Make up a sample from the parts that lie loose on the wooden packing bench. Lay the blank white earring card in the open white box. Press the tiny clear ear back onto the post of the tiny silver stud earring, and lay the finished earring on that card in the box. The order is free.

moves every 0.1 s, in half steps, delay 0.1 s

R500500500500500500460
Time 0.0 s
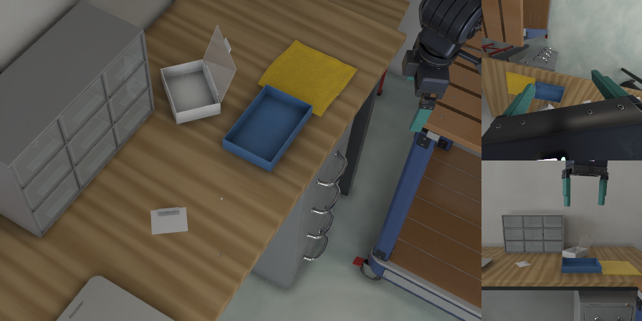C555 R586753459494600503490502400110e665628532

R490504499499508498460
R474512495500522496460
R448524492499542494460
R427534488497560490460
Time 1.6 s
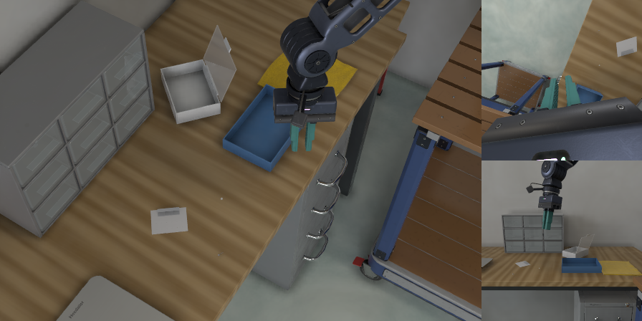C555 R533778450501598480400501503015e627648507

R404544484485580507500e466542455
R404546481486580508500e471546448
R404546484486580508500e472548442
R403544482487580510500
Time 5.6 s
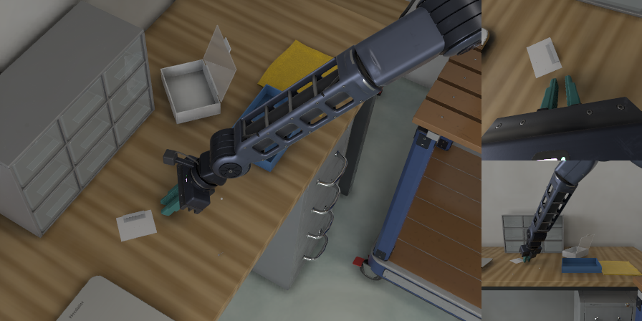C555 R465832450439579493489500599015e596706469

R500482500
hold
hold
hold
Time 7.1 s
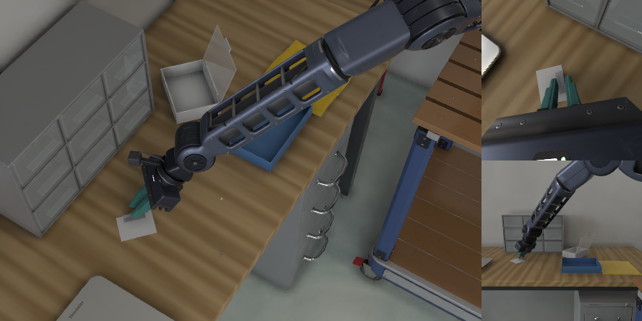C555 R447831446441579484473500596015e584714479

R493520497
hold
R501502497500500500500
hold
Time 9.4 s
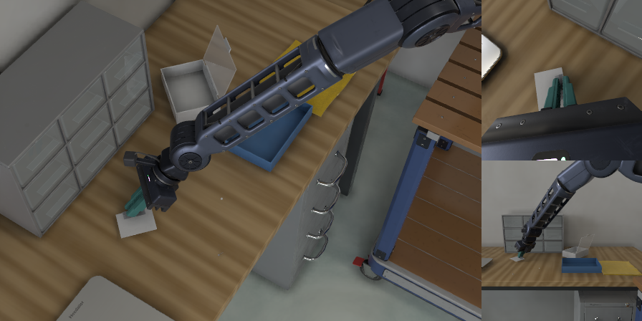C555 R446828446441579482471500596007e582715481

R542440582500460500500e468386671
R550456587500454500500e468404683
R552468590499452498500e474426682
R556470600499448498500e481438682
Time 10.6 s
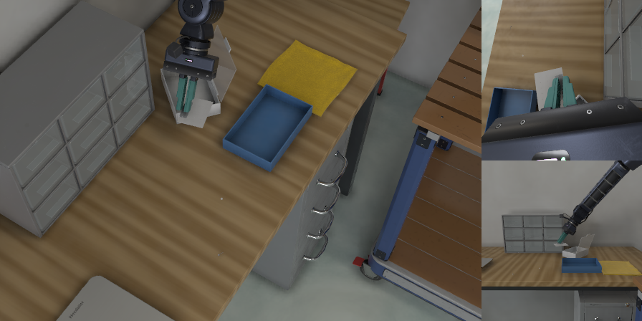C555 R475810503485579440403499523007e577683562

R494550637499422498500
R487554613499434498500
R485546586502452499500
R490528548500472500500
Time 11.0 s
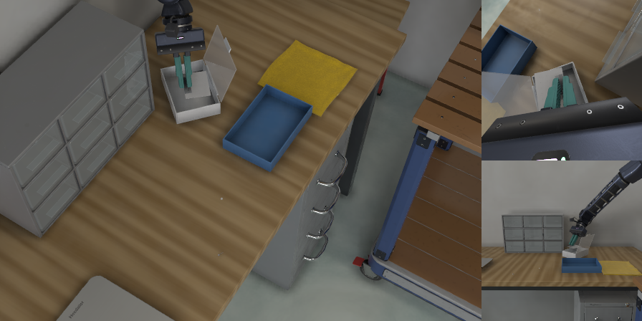C555 R474818525513579439402500479007e569698574

R495514522
R499506505500496500500
hold
hold
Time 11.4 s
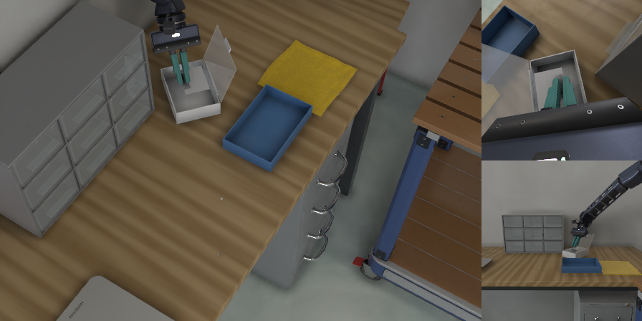C555 R473820529518579441404500470007e566705576

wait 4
R501516497
R501534497
R500554496
R500560496
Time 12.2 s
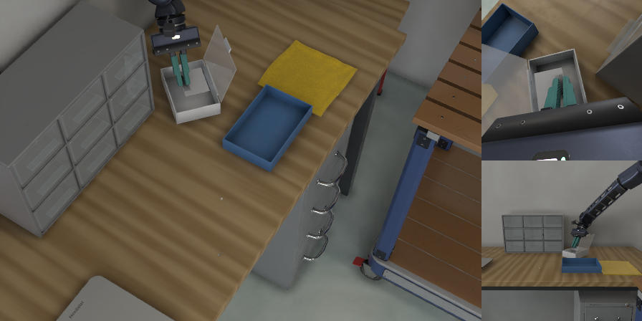C555 R473823529518579441404500470007e565707576

R500552496
R501538497
R500518500
hold
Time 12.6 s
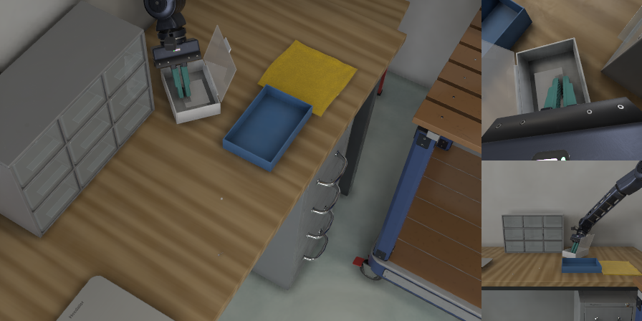C555 R473832528518579441404500470007e563713576

hold
hold
R500502500500500500508
hold
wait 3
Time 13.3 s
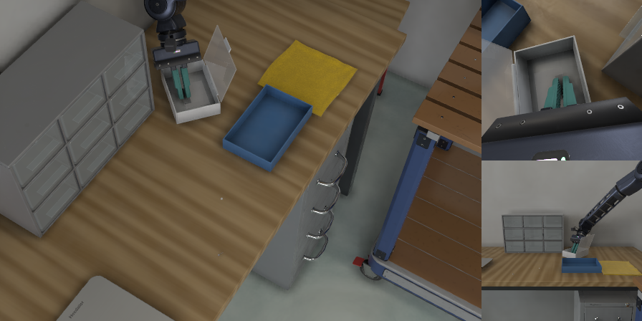C555 R473833529518579441404500470014e563713577

hold
R502486499
R502462499
R501430497e517454490
R503408493
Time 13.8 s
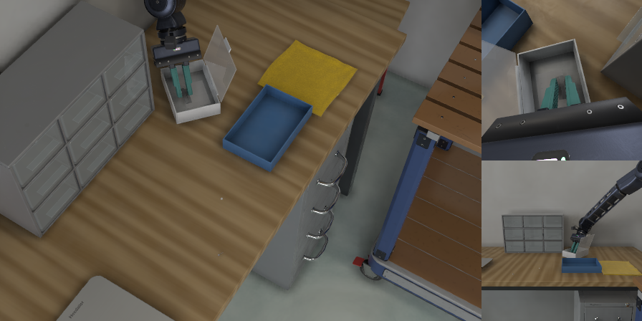C555 R473829528518579441404500471015e563712577

R515410467503502501507
R535432430505504501500
R551460392510508501500
R562482371513510502500
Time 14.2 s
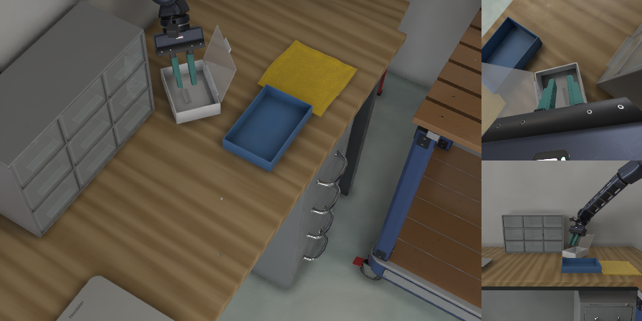C555 R476815521517580442404500472022e568700573

R562494360515516502500e533426408
R556504354519526505500e534432390
R547510350523536503500e536440371
R539514348525546503500
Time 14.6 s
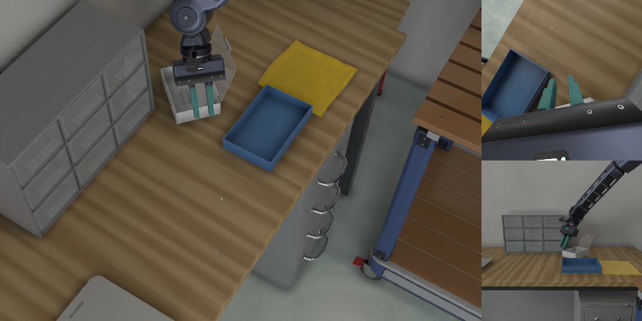C555 R487814496509586449401500484022e574687558

R531518350529552501500e536468354
R524522354529556499500e531484358
R516524360530560496500e526504358
R514526361531562493500e523520353
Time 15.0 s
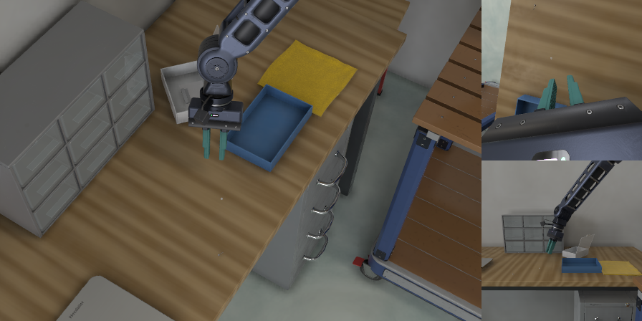C555 R492818470495593464401501516022e580680533

R511526363532562490500e522536351
R509528361529564487500e515556355
R510528358528568485500e515576351
R511534363526566482500e514592353
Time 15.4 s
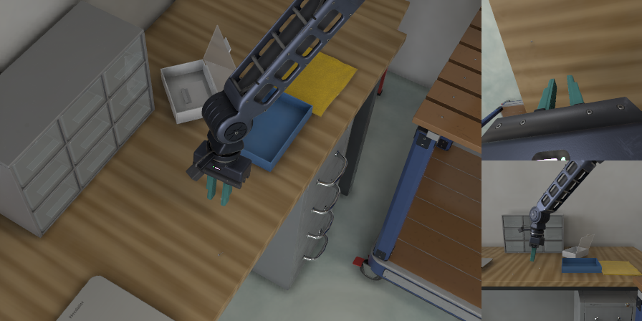C555 R494823445492598485414501552022e584686508

R512536376524560481500
R507542411515542486500
R506544448509526492500
R500534481
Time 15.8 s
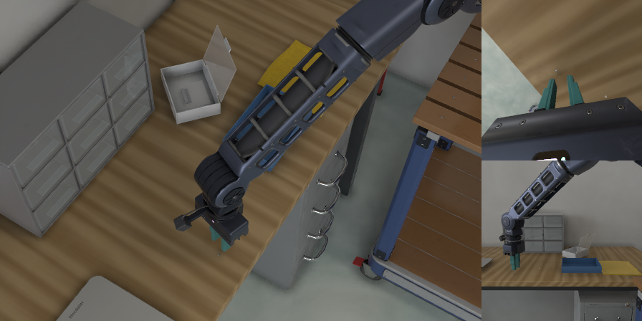C555 R496829425499600499436500577022e586703484

R500518493
hold
hold
hold
hold
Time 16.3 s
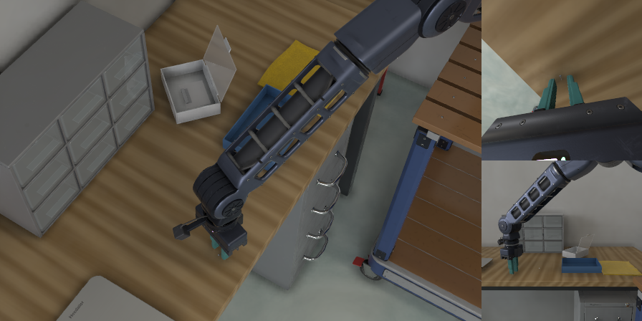C555 R496833424500600500438500579022e585707481

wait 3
R502512499
R502520499
R502522499
hold
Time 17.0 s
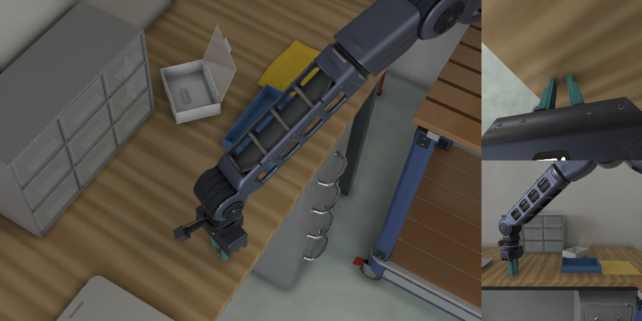C555 R497835424500600500438500579022e585708481

R500502500
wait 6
R500502500500500500484
hold
hold
hold
hold
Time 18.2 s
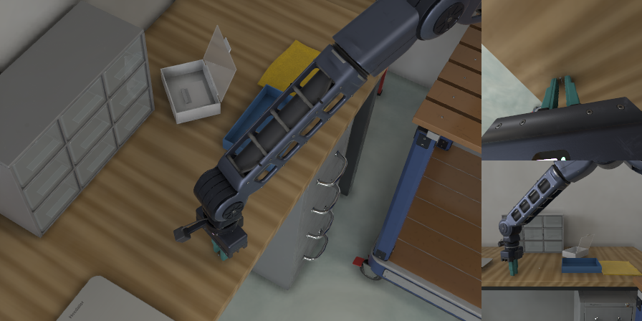C555 R497835424500600500438500579003e585709481

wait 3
R503484501501496497500
R504468502506490494500
R509462506514478485500
R515472510523464477500
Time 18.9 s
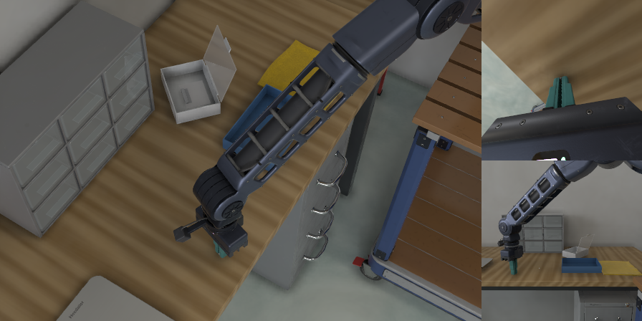C555 R497833424501600501437500577003e585708482

R519488516534452470500
R520492518538446470500
R522498517543444471500
R523496519547442474500
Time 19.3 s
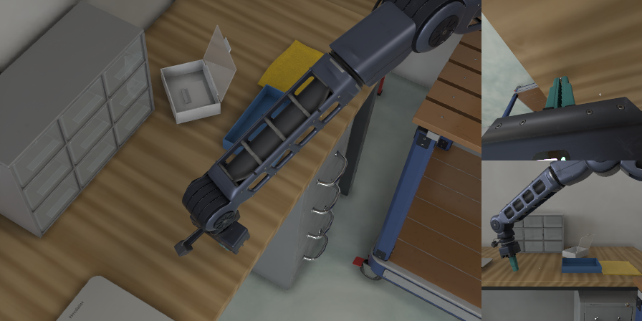C555 R500830426514597520419499558003e583716478

R524498516549442477500
R522496517551442483500
R520496518551442488500
R523496519554442493500
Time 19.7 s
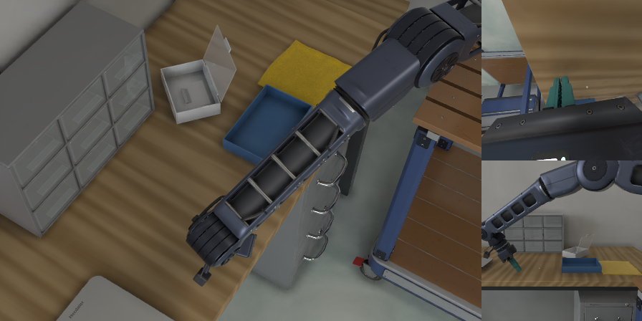C555 R503829430514584552404500526003e586729469

R521496520555442497500
R523496519553442503500
R522496517554442507500
R522496517552442513500
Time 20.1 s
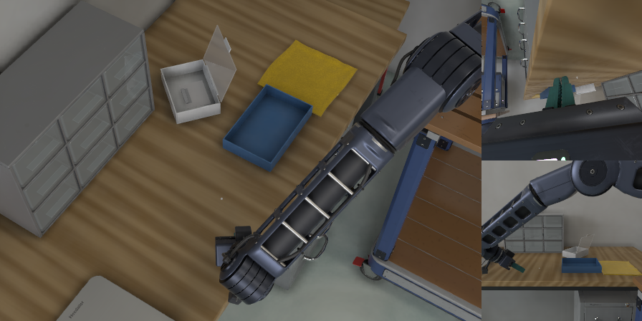C555 R507828433493563577400500491003e596731458

R522496517552440516500
R522494517547442520500e604482428
R521500515543446521500
R517508513534456521500
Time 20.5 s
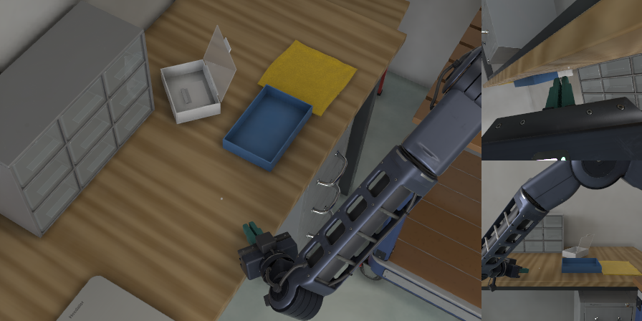C555 R511828436460536584410500457003e612727446

R511520510523470514500
R505528504
R501528502504494502500
R501522502
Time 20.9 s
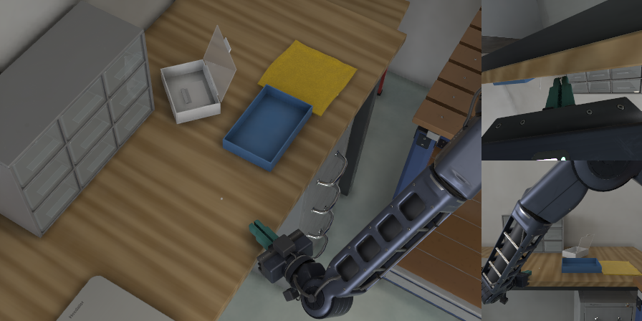C555 R513830438440518578421500439003e623730438

R501512502
hold
R500502500
hold
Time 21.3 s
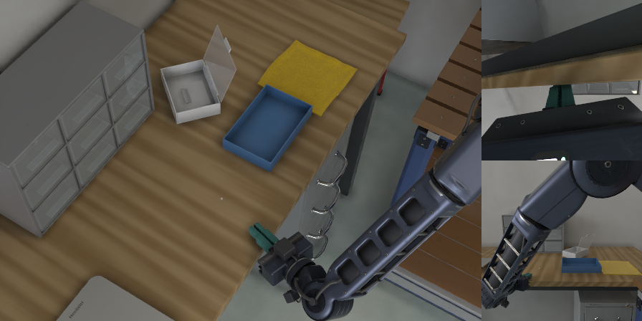C555 R513833438439517578421500438003e623732437

hold
R500502500499500498511
hold
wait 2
R497492499497502499500
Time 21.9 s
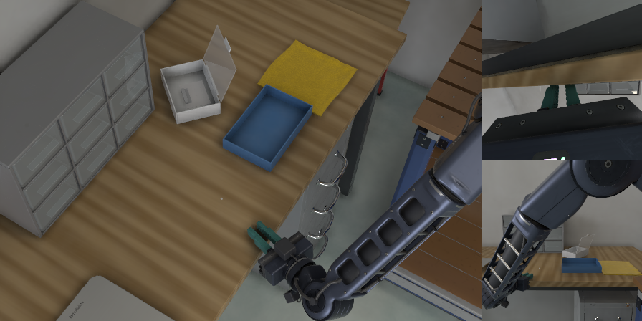C555 R513833438440517578421500439014e623732437

R497470502495504496500
R491458508485512490500
R486462515472524482500
R478482522459536475500
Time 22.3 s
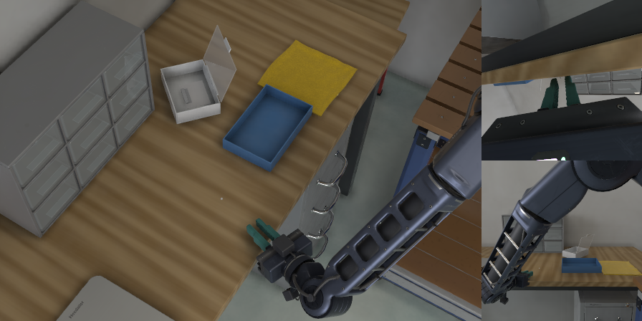C555 R513829438442520579420500441014e621728439

R473494525448542473500
R471500529442546474500
R471502529440546478500
R471504529439548481500
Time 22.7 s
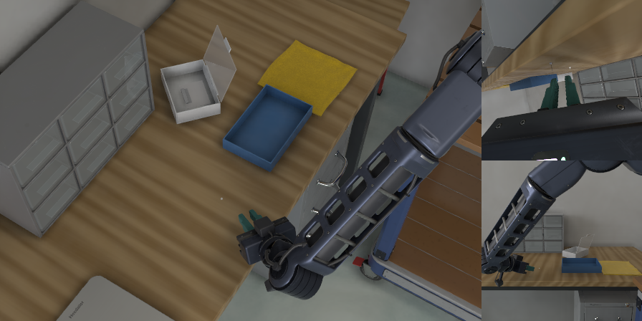C555 R509827443466550580408499461014e607718452

R472502527437546484500
R471502529435548490500
R473502528436548494500
R473504528436548499500
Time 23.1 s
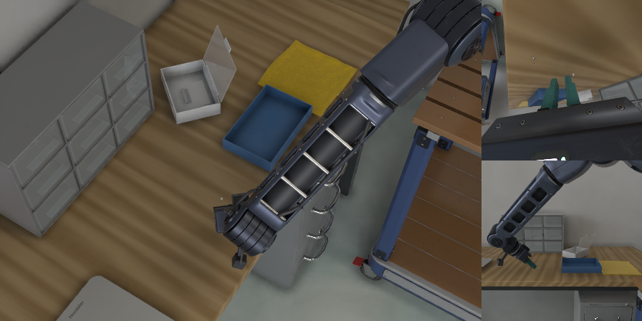C555 R504827448493579561401499489014e593710470

R473504528435546504500
R473504528435546509500
R473504528439546511500
R477512523449538512500
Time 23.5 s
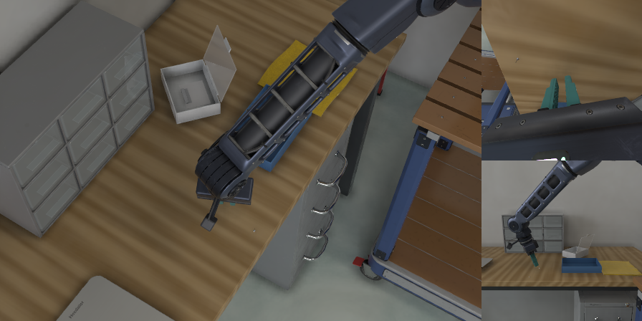C555 R499828453504596527402499518014e584700490

R484524517464528510500
R494528509478516506500
R498520504
hold
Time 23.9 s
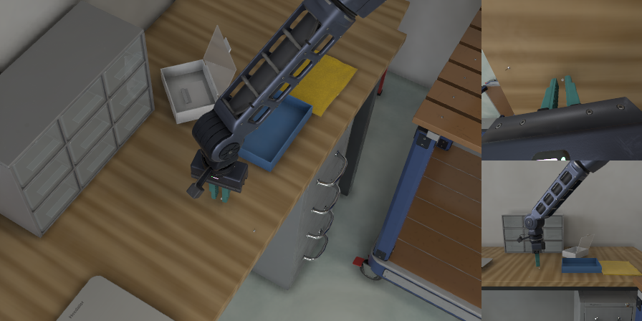C555 R495831456501600502407500536014e580695503

R500502500498500501500
hold
hold
hold
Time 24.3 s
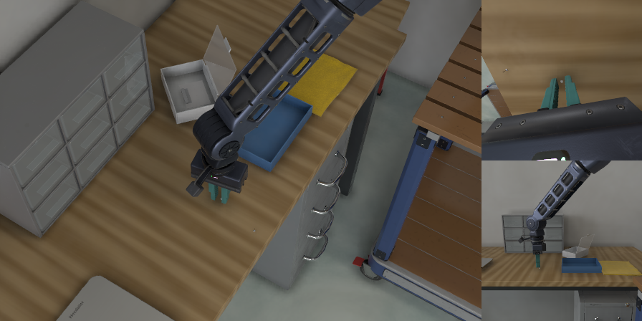C555 R495832456500600500407500537014e580695504

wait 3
R502504499500500500493
R502510496
R502512496
R501510497
R500508500
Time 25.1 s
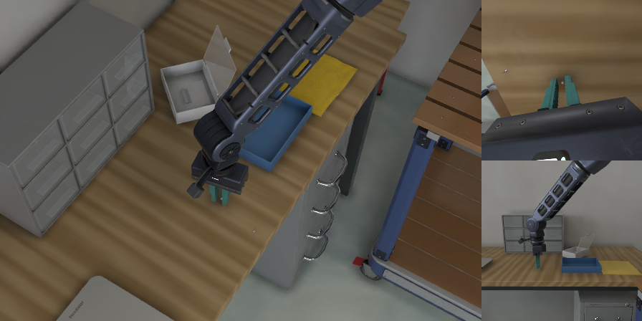C555 R495834456500600500407500537010e579695504

R500508500
hold
hold
hold
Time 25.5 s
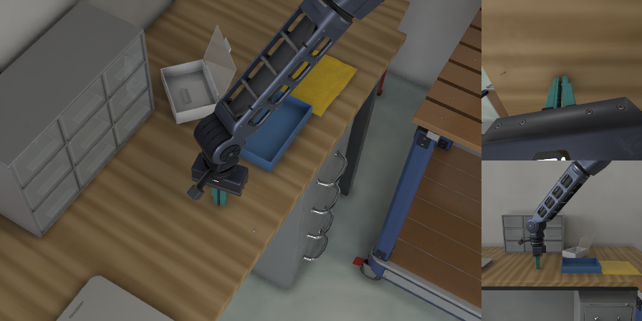C555 R495835456500600500407500537005e579696504

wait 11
R500498500
hold
hold
hold
hold
hold
hold
R500500500500500500497
hold
hold
R500500500500500500508
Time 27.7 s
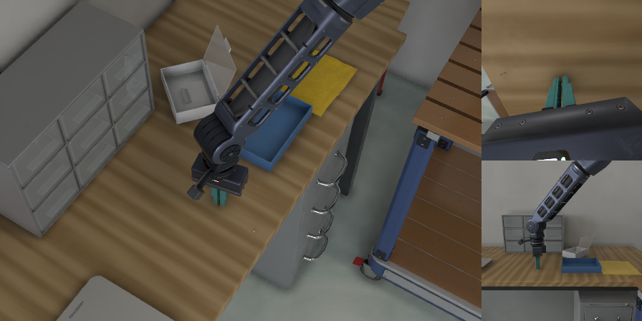C555 R495835456500600500407500537005e579696504

hold
R501508502
hold
R501506502500500500497
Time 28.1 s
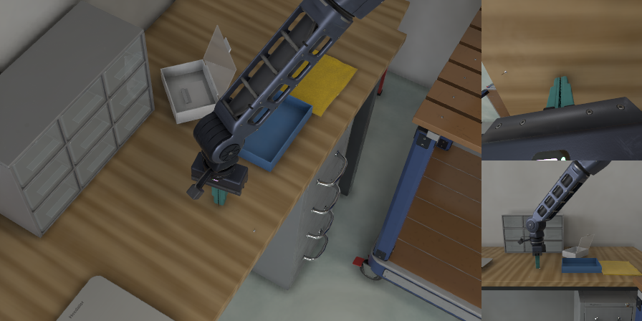C555 R495834455500600500407500537002e579696504

hold
hold
R501506502500500500508
hold
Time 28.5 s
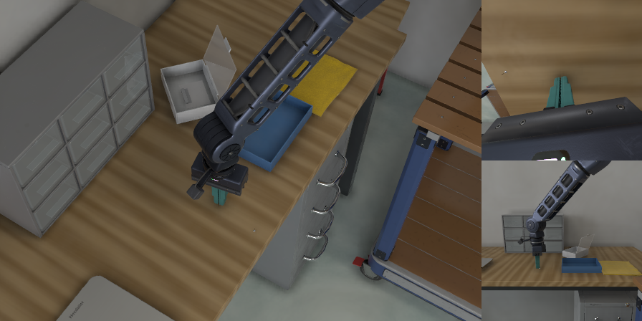C555 R495834456500600500407500537000e579696504

hold
R500498500
R500490500500500500514e506494494
hold
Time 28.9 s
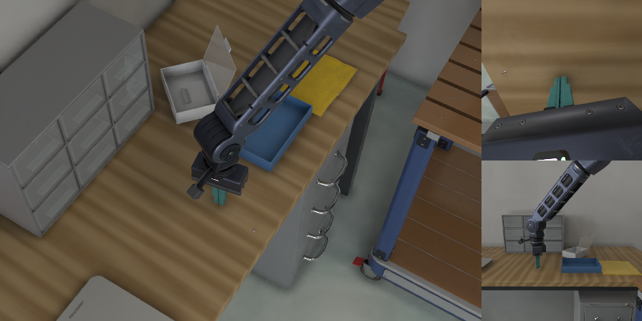C555 R495834456500600500407500537001e579696504

R500490500
hold
hold
R500500500
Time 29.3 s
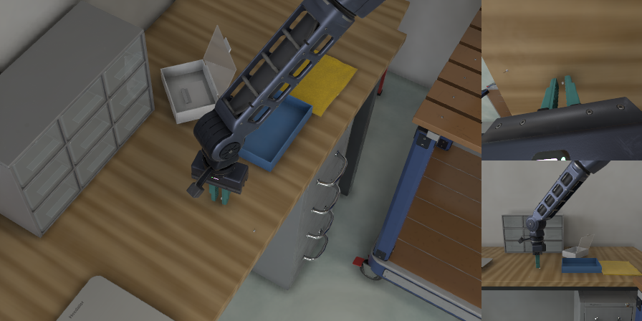C555 R495833456500600500407500537014e580695503

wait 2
R501504502500500500493
R502508503
R502510503
R501508502
R500506500
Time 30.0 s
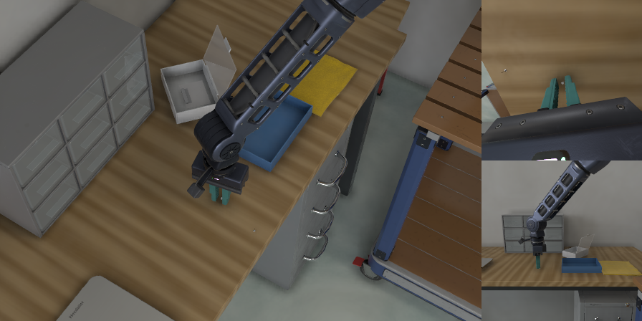C555 R496834456500600500407500537014e580695503

R500506500
hold
R500502500
hold
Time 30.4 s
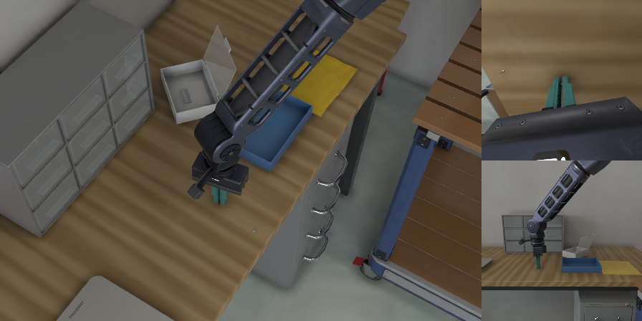C555 R496835456500600500407500537004e579696503

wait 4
R500500500500500500497
hold
hold
R500500500500500500508
R500500500500500500508
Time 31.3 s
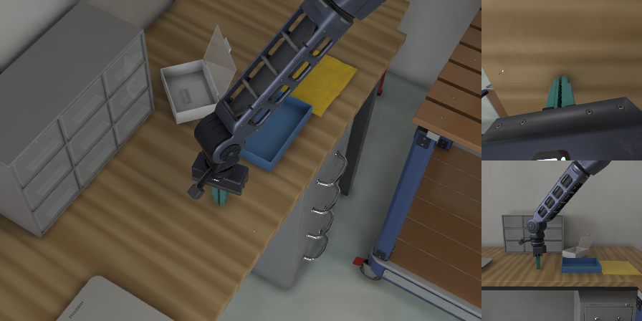C555 R495835456500600500407500537003e579696503

hold
hold
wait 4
R504480495
R511464487
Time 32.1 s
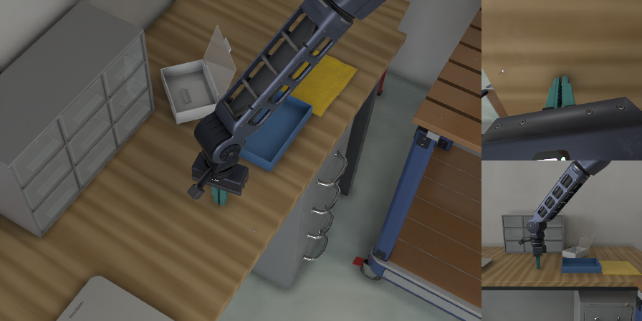C555 R495835456500600500407500537004e579696503

R535456460
R557470435
R576484412
R578498408
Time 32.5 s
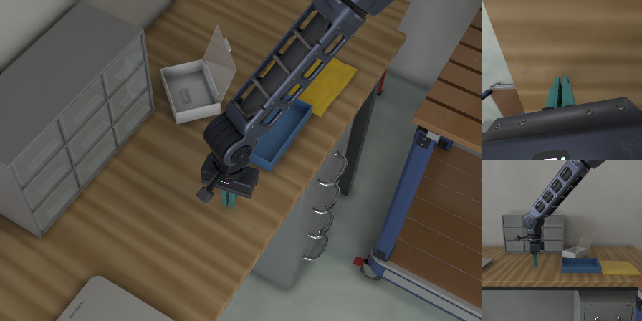C555 R502829449500600500407500537004e583691501

R562506425
R544514450
R523514477
R510508489
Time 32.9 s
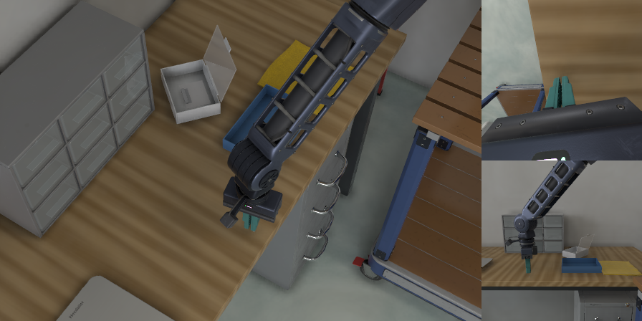C555 R513830436500600500407500537004e589689493

hold
hold
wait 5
R500502500
R500504500
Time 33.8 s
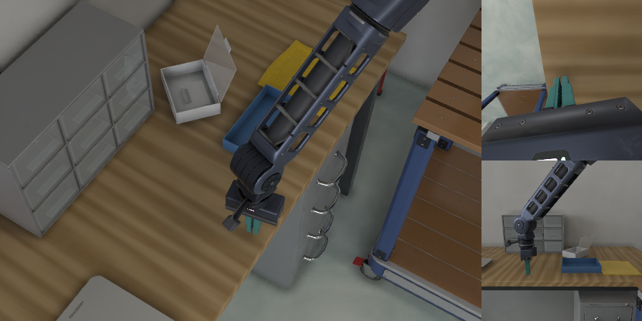C555 R513831436500600500407500537004e589690492

R500506500
R500506500
R500506500
R500506500
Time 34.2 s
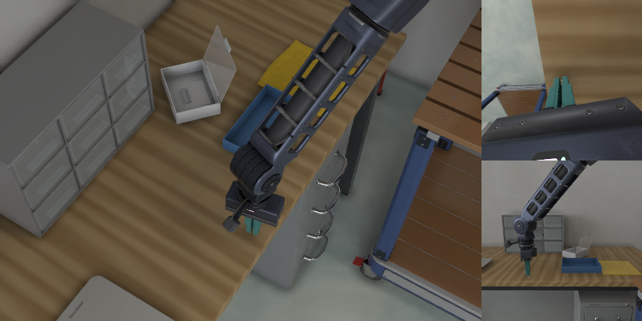C555 R513832436500600500407500537004e589690492

R500508500
R500510500
R500510500
R500510500
